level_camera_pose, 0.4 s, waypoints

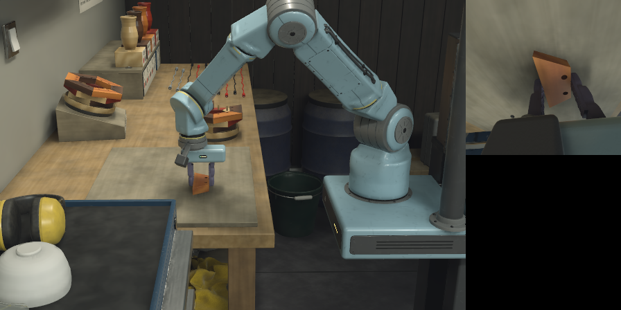R -97 571 1394, 0 100 0, 100 0 0, 37. Camera 603, 0 34 94, 100 0 0
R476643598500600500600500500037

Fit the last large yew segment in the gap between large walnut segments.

R477629606500600500600500492000
